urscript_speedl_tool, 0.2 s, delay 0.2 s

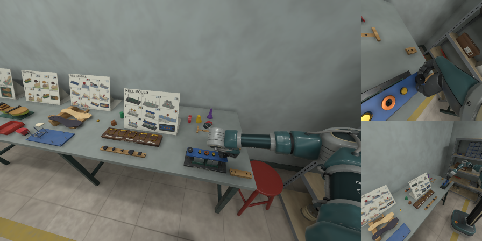R 232 561 365, 0 100 1, 93 0 37, 23, tips 13 27 124, 24 65 125, 6 65 125, -10 40 60, -21 40 54. Base. Camera 666, 0 66 75, 100 0 0

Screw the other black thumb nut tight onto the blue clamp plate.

speedl(in_tool([-0.002, 0.000, 0.001, -0.01, -0.01, 2.06]), a=5)
rq_move(233)
set_thumb([0.000, 0.000, 0.000])
set_index([0.000, 0.000, 0.000])
set_middle([0.000, 0.000, 0.000])
set_ring([0.000, 0.005, -0.001])
set_little([0.000, 0.000, 0.000])
set_base([0.000, 0.000, 0.00])
